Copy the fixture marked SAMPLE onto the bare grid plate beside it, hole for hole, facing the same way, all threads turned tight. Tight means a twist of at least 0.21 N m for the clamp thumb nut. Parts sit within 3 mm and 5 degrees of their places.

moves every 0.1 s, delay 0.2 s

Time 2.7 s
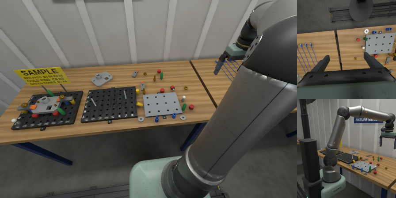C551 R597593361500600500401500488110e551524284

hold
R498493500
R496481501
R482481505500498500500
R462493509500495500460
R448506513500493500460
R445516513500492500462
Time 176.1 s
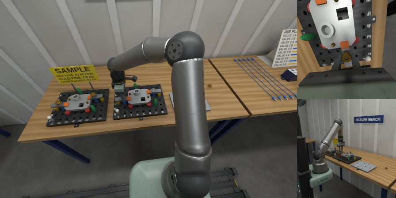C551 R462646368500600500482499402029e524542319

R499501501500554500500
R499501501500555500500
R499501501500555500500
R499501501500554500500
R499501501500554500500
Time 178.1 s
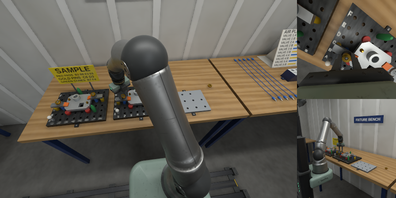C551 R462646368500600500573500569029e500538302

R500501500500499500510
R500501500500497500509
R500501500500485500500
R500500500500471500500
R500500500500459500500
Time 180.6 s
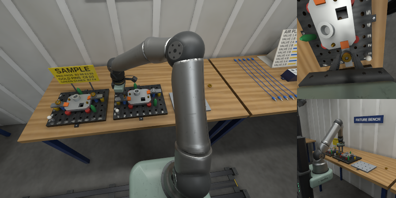C551 R462646367500600500522500402038e527544323

R500500500500446500500e515513513
R500501500500446500500
R500501500500446500500
R500500500500445500500
R500500500500447500500
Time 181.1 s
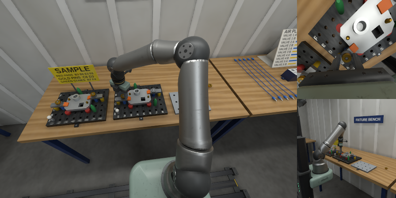C551 R462646367500600500596500470038e535551329

R500500500500455500500e511513511
R500500500500466500462
R500500500500482500500
R500500500500497500500
R500500500500514500500
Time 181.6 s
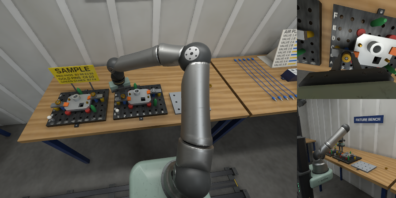C551 R462646367500600500591500542029e540557334

R500500500500529500500
R500500500500541500500
R500501500500550500500e490488490
R500501500500553500500
R500501500500554500500
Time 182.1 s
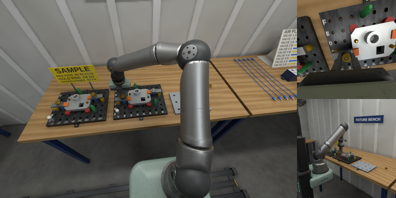C551 R462646368500600499596500473029e536552330

R499501500500554500500
R499501500500554500500
R499501500500555500500
R499501500500555499500e487492489
R499501500500554499500
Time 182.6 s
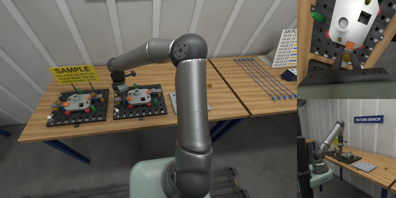C551 R462646368500600500524500403029e528545323

R499501500500554500500
R499501500500554500500
R499501501500554500500
R499501501500554500500
R499501501500554500500
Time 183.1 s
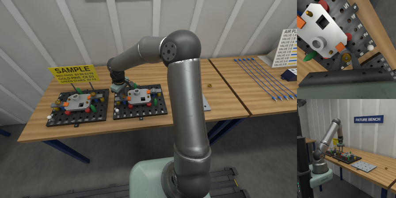C551 R462646368500600500436500423029e521541317

R499501501500554500500
R499501501500554500500e489496492
R499501501500555500500
R500501501500555499500
R500501501500554499500
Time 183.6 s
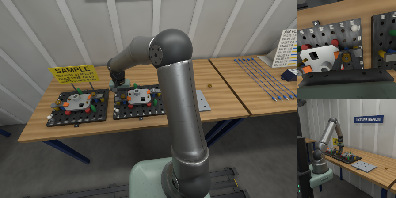C551 R462646367499600500402499518029e514538312

R500501501500554500500
R500501501500554500500
R500501501500554499500
R500501501500555499500e489500493
R500501501500555500500
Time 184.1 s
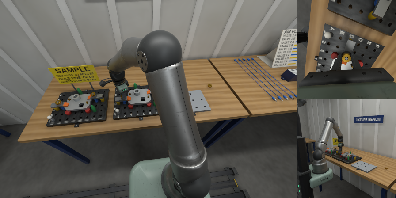C551 R462646368500600500476500597029e506537307

R500501500500554500500
R500501500500552499500
R500501500500545499500
R500501500500535500500
R500500500500519500500
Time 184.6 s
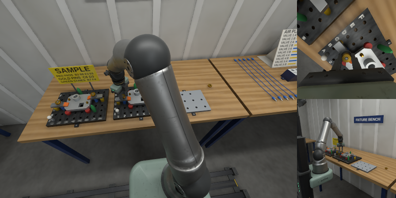C551 R462646368500600500560500580029e500538303

hold
hold
R500500500500500500510
R500500500500497500500
R500500500500486500500
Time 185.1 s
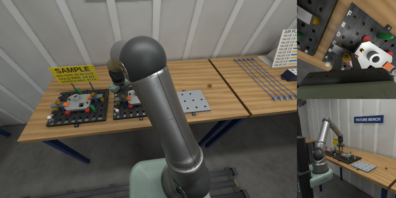C551 R462646368500600500573500569039e499538302

R500500500500473500500
R500500500500460500500
R500500500500451500500
R500500500500448500500e514500509
R500500500500448500500
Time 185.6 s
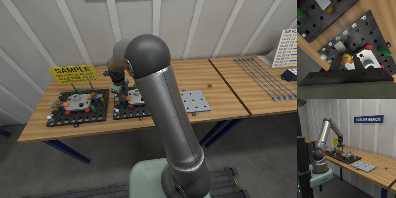C551 R462646368500600500522500598039e502538304

R500500500500448500500
R500500500500448500500
R500500500500448500500
R500500500500448500500
R500501500499448500500
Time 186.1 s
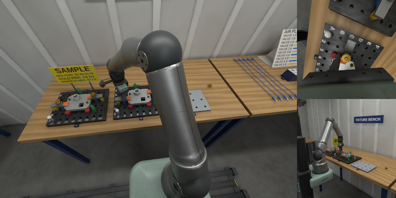C551 R462646368500600501422500563039e509538308

R500501500499447500500
R500500500500447500500e515503511
R500500500500448500500
R501500501500448500500
R500500500500448500500
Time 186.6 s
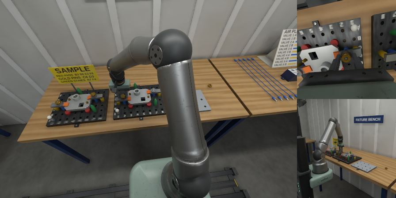C551 R462646368500600500403500477039e516539314

R500500499500448500500
R500500500500448500500
R500500500500448500500
R500500500500447500500
R500500500500447500500e516509513
